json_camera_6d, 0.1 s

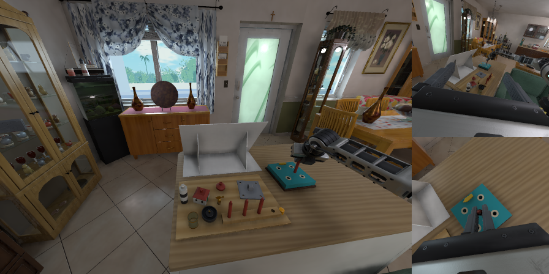R 423 104 622, 21 45 87, 94 15 -31, 10. L -308 5 202, 82 -19 54, 56 42 -71, 110. Base. Camera 494, 0 -89 -45
{"right": {"position": [0.423, 0.104, 0.622], "rotation": [0.266, -0.882, 0.388, 0.941, 0.149, -0.305], "gripper": 0.010}, "left": {"position": [-0.308, 0.005, 0.202], "rotation": [0.089, -0.887, -0.453, 0.564, 0.419, -0.711], "gripper": 0.110}, "base": [0.000, 0.000, 0.000]}

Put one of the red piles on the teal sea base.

{"right": {"position": [0.430, 0.096, 0.640], "rotation": [0.266, -0.882, 0.388, 0.941, 0.149, -0.305], "gripper": 0.000}, "left": {"position": [-0.308, 0.005, 0.202], "rotation": [0.089, -0.887, -0.453, 0.564, 0.419, -0.711], "gripper": 0.110}, "base": [0.000, 0.000, 0.000]}
